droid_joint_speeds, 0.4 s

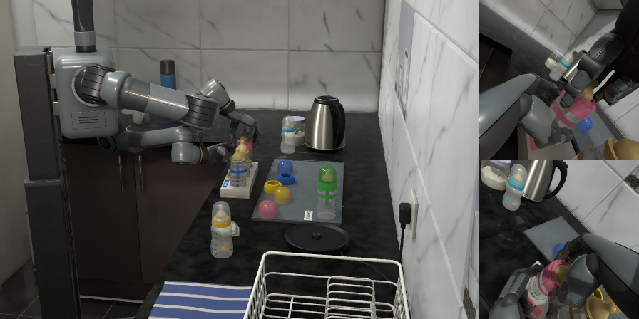R joints 69 37 -80 110 36 -84 97, 557 33 115, 1 2 -100, 100 -9 1, 48, tips 11 13 123, 26 77 125, 6 79 125, -14 42 57. L joints 2 15 -42 113 123 67 -31, 552 32 66, 89 -38 -26, -39 -92 0, 48, tips 15 -14 123, 26 -78 125, 6 -79 125, -14 -43 56. Torso joints 721. Base. Camera 138 -1927 727, 19 93 -32, 98 -20 -1

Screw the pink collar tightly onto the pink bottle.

[-0.01, 0.01, 0.02, 0.01, -0.03, 0.00, 0.01, 0.65, 0.010, 0.002, -0.001, 0.000, 0.000, 0.000, 0.000, -0.003, 0.000, 0.000, 0.000, 0.000, -0.01, 0.03, -0.01, 0.03, 0.03, -0.04, -0.01, 0.66, 0.000, 0.000, 0.000, 0.000, 0.000, 0.000, 0.000, 0.000, 0.000, 0.000, 0.000, 0.000, 0.000, 0.000, 0.000, 0.000]
